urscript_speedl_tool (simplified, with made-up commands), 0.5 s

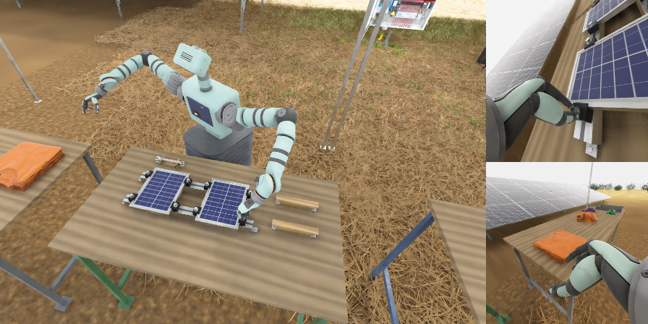R -837 775 1176, 4 71 -70, -100 0 -6, 35, tips 13 7 105, 13 71 105, 5 36 62. L 26 884 573, -4 100 -3, 86 5 51, 3, tips 13 -27 105, 13 -47 105, 6 -38 53. Base. Camera 966, 2 70 72, 100 -3 0

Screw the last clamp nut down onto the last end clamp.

right: speedl(in_tool([0.000, 0.000, 0.000, 0.00, 0.00, 0.00]), a=5)
right: rq_move(145)
right: set_thumb([0.000, 0.000, 0.000])
right: set_index([0.000, 0.000, 0.000])
right: set_middle([0.000, 0.000, 0.000])
left: speedl(in_tool([0.000, 0.001, 0.006, 0.00, 0.01, 0.10]), a=5)
left: rq_move(255)
left: set_thumb([0.001, -0.002, -0.002])
left: set_index([-0.001, 0.002, -0.002])
left: set_middle([0.000, 0.000, 0.000])
set_base([0.000, 0.000, 0.000])
